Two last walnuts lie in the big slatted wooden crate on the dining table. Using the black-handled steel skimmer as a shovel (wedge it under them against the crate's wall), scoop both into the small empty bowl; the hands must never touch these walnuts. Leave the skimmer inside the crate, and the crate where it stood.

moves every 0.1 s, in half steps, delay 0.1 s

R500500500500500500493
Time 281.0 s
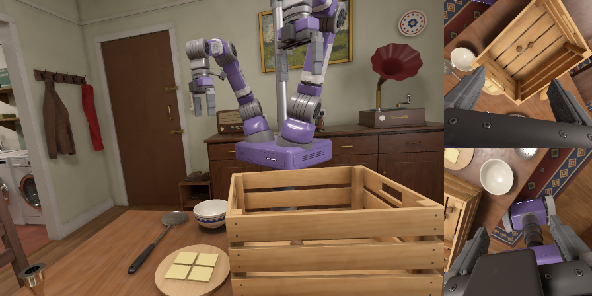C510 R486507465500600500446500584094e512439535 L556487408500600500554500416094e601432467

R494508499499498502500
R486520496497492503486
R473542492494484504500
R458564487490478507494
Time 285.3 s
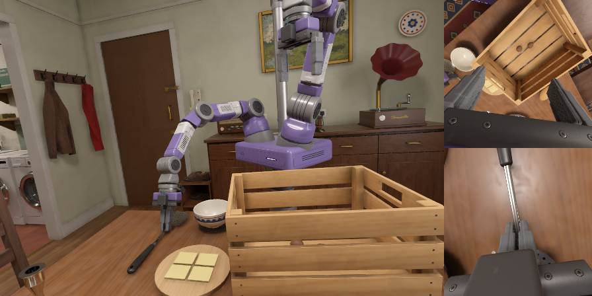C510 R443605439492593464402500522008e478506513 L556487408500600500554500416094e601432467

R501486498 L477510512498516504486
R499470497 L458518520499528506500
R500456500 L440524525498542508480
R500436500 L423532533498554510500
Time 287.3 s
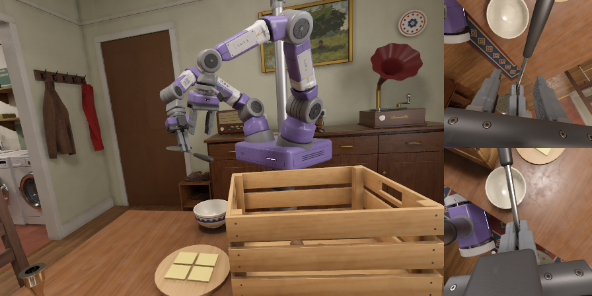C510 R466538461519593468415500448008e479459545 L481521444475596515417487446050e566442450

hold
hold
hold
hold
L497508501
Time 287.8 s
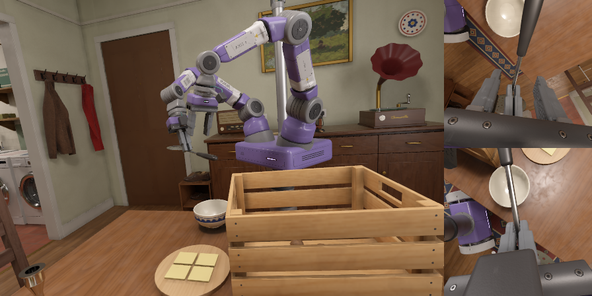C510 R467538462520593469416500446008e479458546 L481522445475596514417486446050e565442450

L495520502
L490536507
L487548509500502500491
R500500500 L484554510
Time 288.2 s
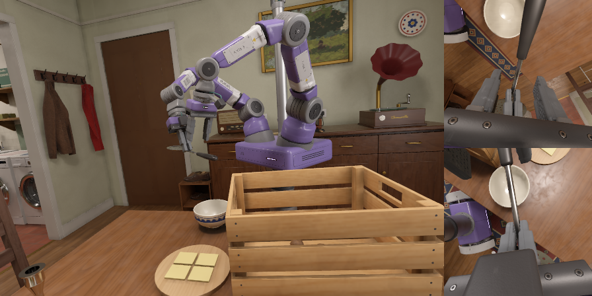C510 R467538462520593469416500446008e479458546 L479528446475596514417486446050e563444449

L485554509502500501485
L488546508
L491534505500500500500
L496520505
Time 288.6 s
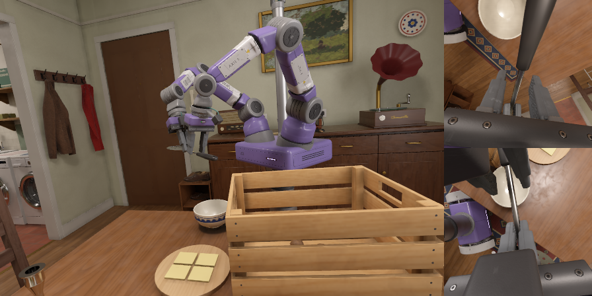C510 R467538462520593469416500446008e479458546 L476539447475596515417487446035e557448447

L498512504
hold
L498502499
L498500499500500500465
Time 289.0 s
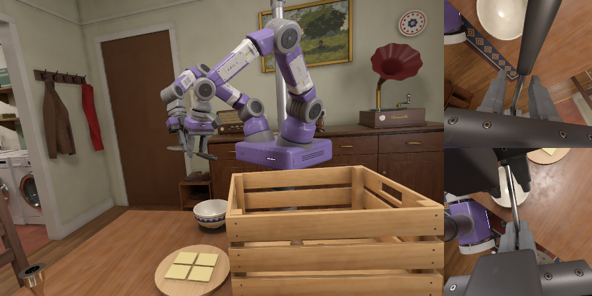C510 R467538462520593469416500446008e479458546 L476541448475596515417487447035e556449447

hold
hold
hold
hold
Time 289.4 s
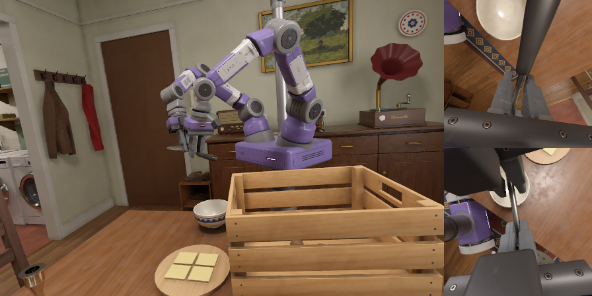C510 R467538462520593469416500446008e479458546 L476541448475596515416487447012e555449447

hold
hold
hold
R500500500500500500532
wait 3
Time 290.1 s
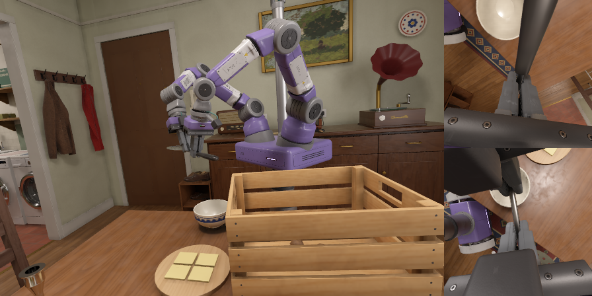C510 R467538462520593469416501446012e479459546 L476541448475596515416487447008e555449447

R500500500
hold
R499496502
R497486505
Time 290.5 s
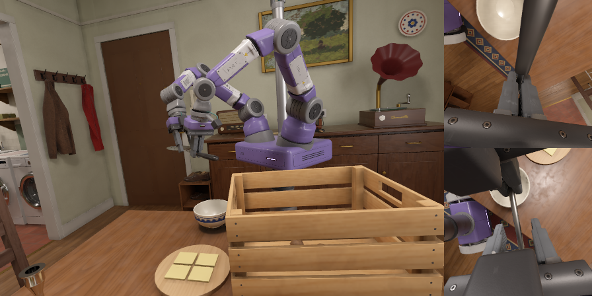C510 R467538462520593469416500446040e479459546 L476541448475596515416487447008e555449447

R493472510 L503498499
R488456517 L505498498501498498500
R486448531 L519494491497494497500
R479450550 L537490482494488493500
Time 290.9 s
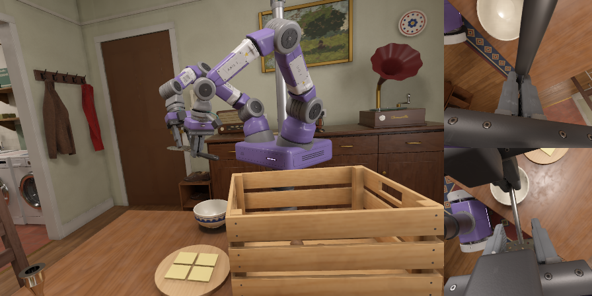C510 R466532464520593469416500446040e481456549 L476541448476596515417488446008e556449447

R475464570 L562484471494482489500
R470480590 L586478460492476483500
R467494601 L603474453489470480500
R465502609 L608472451488468477500
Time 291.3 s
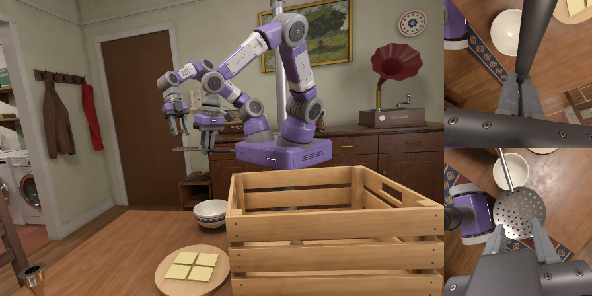C510 R460524479520593469416500446040e483451560 L489538441482598508424491436008e564443450

R464506613 L611470450488466477500
R464506613500500500500 L614470449488466477500
R467504606 L614470449488466477500
R471504592 L614470449488466477500
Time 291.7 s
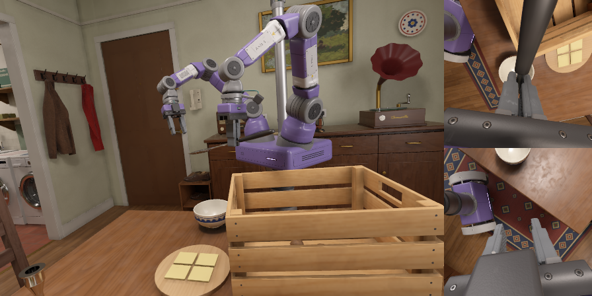C510 R452525503520593469416500446040e488447575 L513532430498600496441496419008e577437455

R476504572 L614470449488466477500
R485504548 L615470447487468476500
R492502527 L615470447487468476500
L616470450488466477500
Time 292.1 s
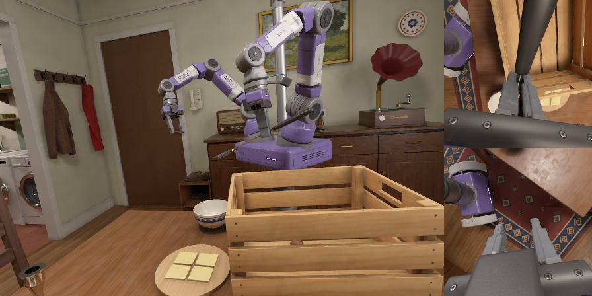C510 R447526519520593468416500446040e491446581 L538525419516598489463495407008e587435458

L613470451488466477500
L610470452487466476500
L597476456487470472500
R499500502 L576484464490476465500
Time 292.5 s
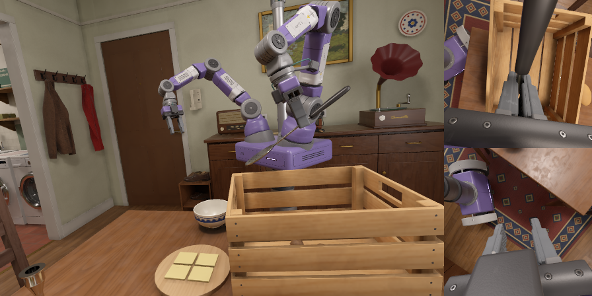C510 R447526521520593469416500446040e491446582 L560519410533594487483492402008e594434461

L548498472491484456500
L519512478491492447500
L498526486493498444500
L486536492496500447500
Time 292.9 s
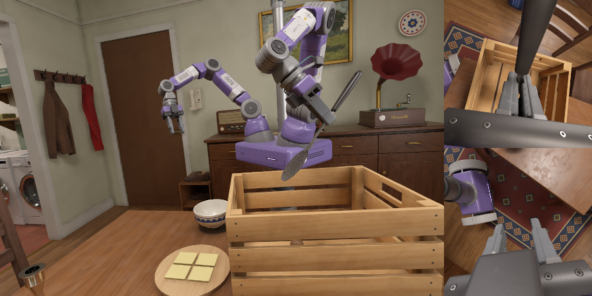C510 R447526521520593469416500446040e491446582 L574518402564576486496486401008e585437454

L486552496497500459500
L490568498497500472500
L495574497499500484500
L496574498500500491500
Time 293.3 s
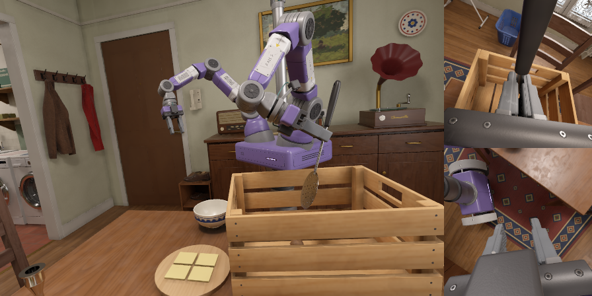C510 R447526521520593469416500446040e491446582 L572529401584551485491485402008e565447443

L497562501
L499542502
R500500500 L499522502500502500500
hold
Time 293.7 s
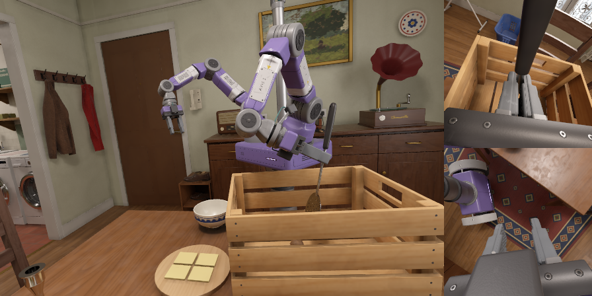C510 R447526521520593469416500446040e491446582 L571542400587548485491485402008e557456439

hold
hold
hold
L500508500
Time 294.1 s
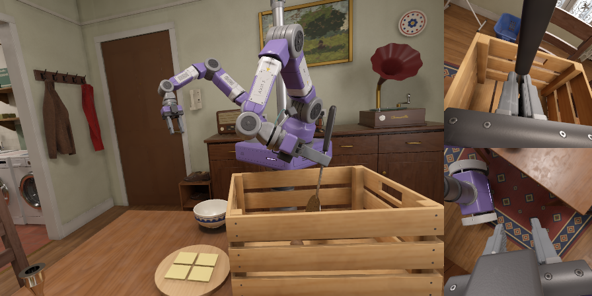C510 R447526521520593469416500446040e491446582 L571543401587547484490485402008e556456438

L500518500
L500532500
L498542499
L498540499
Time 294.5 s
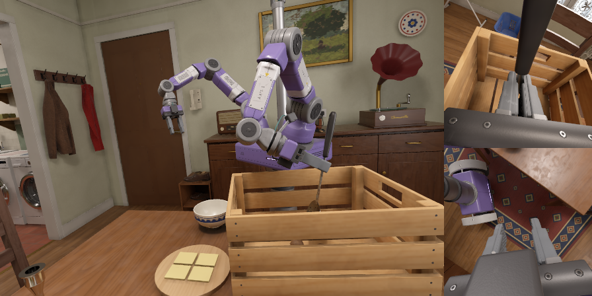C510 R447526521520593469416500446040e491446582 L571549401587547484490485402008e554459437

L497534501
L493524501
L488514501
L484506501
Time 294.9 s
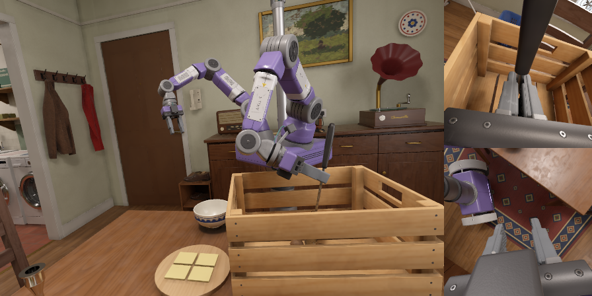C510 R447526521520593469416500446040e491446582 L570555401587547484490485402008e551464435

L484502501
L484500501
L484500501
L484500501
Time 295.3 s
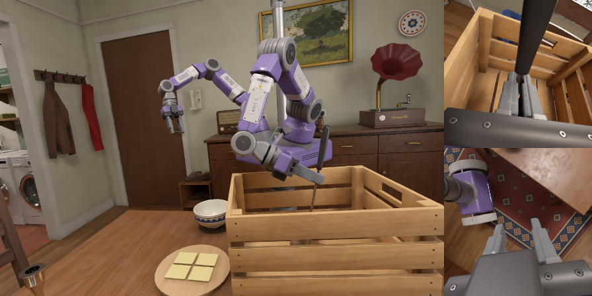C510 R447526521520593469416500446040e491446582 L566556401587548484490485402008e549465435

L487500500
L489498499
L493498501
hold
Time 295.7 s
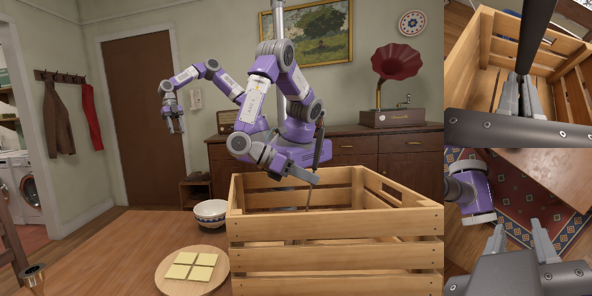C510 R447526521520593469416500446040e491446582 L564556401587547484490485402008e547466435

hold
hold
hold
L500500500
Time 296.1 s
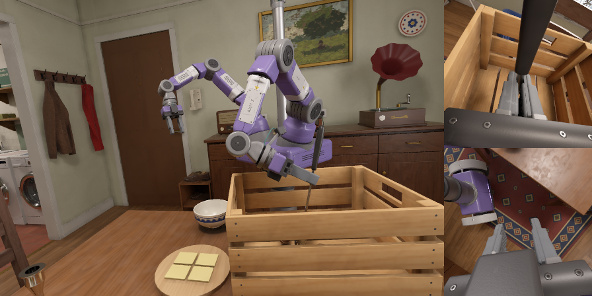C510 R447526521520593469416500446040e491446582 L563556401587547484490485402008e547466436

hold
hold
hold
hold
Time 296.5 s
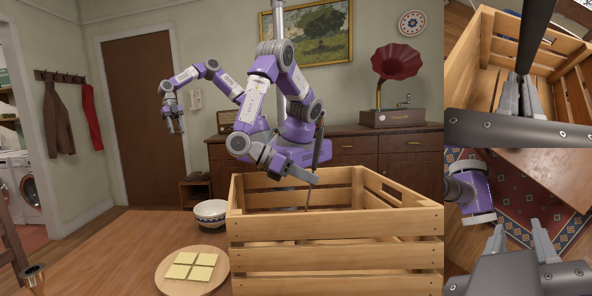C510 R447526521520593469416500446040e491446582 L563556401587547484490485402008e547466436

hold
hold
hold
hold
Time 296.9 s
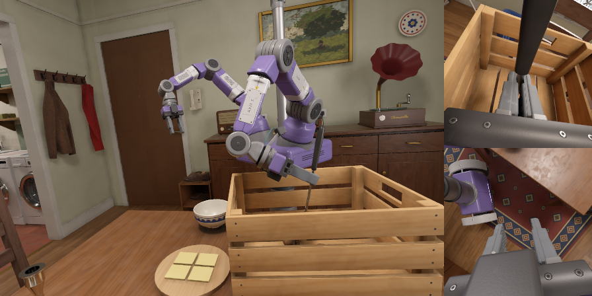C510 R447526521520593469416500446040e491446582 L563556401587547484490485402008e547466436

hold
hold
hold
hold
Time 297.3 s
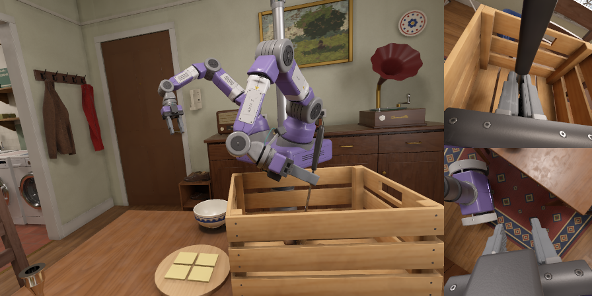C510 R447526521520593469416500446040e491446582 L563556401587547484490485402008e547466436

hold
hold
hold
hold
